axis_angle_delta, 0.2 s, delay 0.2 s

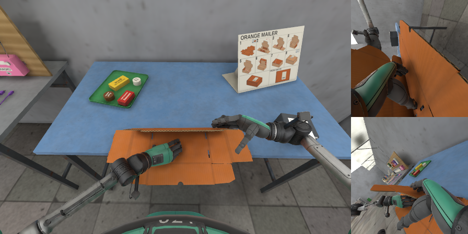R 357 -167 163, -45 87 -19, 89 46 4, 96, tips 15 -12 123, 21 106 124, 4 107 125, -12 107 122, -28 104 102. L 389 41 8, 77 -4 -63, 1 100 -6, 86, tips 5 2 124, 14 -100 124, 3 -99 125, -12 -101 122, -28 -100 105. Base. Head 0 48. Camera 97 0 577, 63 0 -77, 0 -100 0

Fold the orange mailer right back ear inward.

right position: 10.1 0.0 2.7; rotation: 0.47 0.88 -0.06 21.6; thumb: 0.0 0.0 0.0; index: 0.0 -0.1 0.0; middle: 0.0 0.0 0.0; ring: 0.0 -0.1 0.0; little: 0.1 0.0 0.0
left position: 0.1 0.3 -1.4; rotation: 0.72 0.66 0.22 2.5; gripper: 8.9; thumb: 0.9 0.2 0.0; index: 0.7 0.1 0.1; middle: 0.1 -0.1 0.0; ring: 0.0 0.0 0.0; little: 0.0 0.0 0.0
base: 0.0 0.0 0.0
head: 0.0 -0.1
